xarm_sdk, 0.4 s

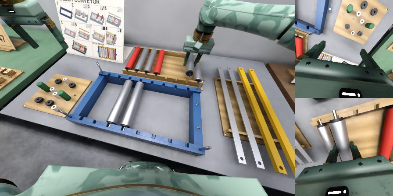R 638 -193 72, 0 0 -100, 18 98 0, 37. L 558 397 196, 0 0 -100, 1 100 0, 110. Base. Head 3 57. Camera 205 3 402, 54 3 -84, 5 -100 0
right.set_servo_cartesian([638.0, -192.9, 71.7, -179.9, 0.1, 169.5])
right.set_gripper_position(288)
left.set_servo_cartesian([557.5, 396.9, 196.2, 179.8, -0.1, 179.6])
left.set_gripper_position(850)
base.move(0.0, 0.0, 0.0)
head.move(3.0, 57.3)

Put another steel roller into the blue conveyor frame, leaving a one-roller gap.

right.set_servo_cartesian([569.4, -153.6, 104.2, -179.8, 0.3, 169.6])
right.set_gripper_position(210)
left.set_servo_cartesian([557.1, 397.2, 196.2, 179.9, 0.0, 179.6])
base.move(-0.1, -0.1, 0.0)
